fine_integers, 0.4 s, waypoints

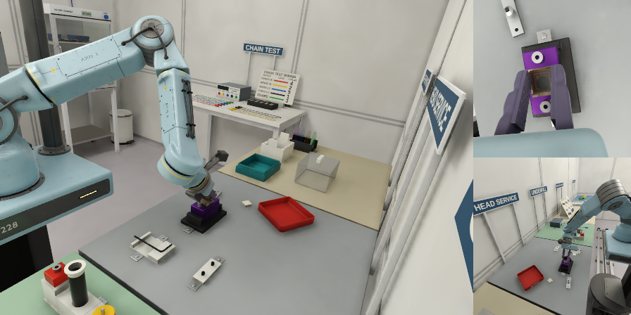R 446 328 89, 0 68 -73, 100 0 -1, 22. Camera 824 -240 498, -44 81 -39, 85 51 10
44585,32799,8935,-17877,-17744,-6984,2249

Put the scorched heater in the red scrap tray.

55473,42000,10130,-20084,-15816,-7902,0
